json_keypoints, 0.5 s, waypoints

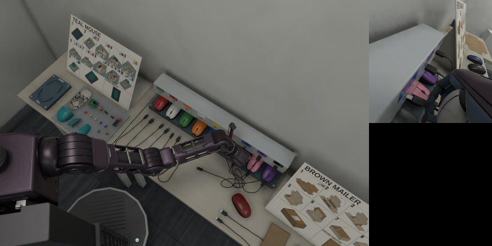R 121 -722 126, 25 -19 -95, -71 -71 -5, 0, tips 14 35 91, 17 42 92, 5 37 57, -9 35 50, -18 34 46. Base. Camera -248 -398 1293, 43 -9 -90, -16 -99 2
{"arm": {"points": [90.1, -699.0, 239.3, 127.8, -715.0, 126.1, 113.7, -729.1, 125.1], "thumb": [14.4, 34.8, 91.0], "index": [16.8, 42.2, 91.8], "middle": [5.2, 36.8, 56.8], "ring": [-8.8, 34.6, 50.4], "little": [-18.3, 34.1, 45.7]}, "base": [0.0, 0.0, 0.000]}

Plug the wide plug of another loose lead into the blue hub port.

{"arm": {"points": [108.6, -709.2, 236.7, 128.7, -715.2, 118.1, 114.5, -729.2, 118.1], "thumb": [15.4, 38.9, 88.9], "index": [16.6, 37.6, 89.0], "middle": [5.2, 36.8, 56.9], "ring": [-8.9, 35.0, 49.9], "little": [-17.9, 34.1, 45.8]}, "base": [0.2, 0.2, 0.000]}
